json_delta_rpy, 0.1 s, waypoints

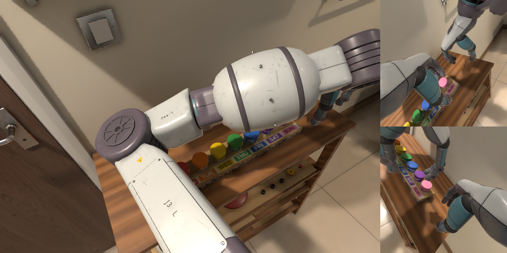R 573 -314 104, 0 0 -100, 86 51 0, 62, tips 21 16 153, 30 99 155, 5 99 154. L 529 -181 154, 1 0 -100, -90 43 -1, 63, tips 22 -16 153, 30 -100 154, 6 -99 154. Camera 245 283 609, 65 -23 -73, -45 -89 -11

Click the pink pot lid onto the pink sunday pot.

{"right": {"position": {"x": -0.1, "y": 0.5, "z": -0.1}, "rotation": {"roll": 0.0, "pitch": 0.3, "yaw": -0.1}, "thumb": {"thumb_x": 0.1, "thumb_y": -0.3, "thumb_z": 0.0}, "index": {"index_x": 0.0, "index_y": -0.1, "index_z": 0.0}, "middle": {"middle_x": 0.0, "middle_y": 0.1, "middle_z": 0.0}}, "left": {"position": {"x": -8.7, "y": -0.8, "z": 6.4}, "rotation": {"roll": 0.3, "pitch": 0.3, "yaw": 0.0}, "grip": 0.52, "thumb": {"thumb_x": 0.1, "thumb_y": 0.4, "thumb_z": -0.1}, "index": {"index_x": 0.0, "index_y": -0.1, "index_z": 0.0}, "middle": {"middle_x": 0.1, "middle_y": 0.5, "middle_z": -0.1}}}
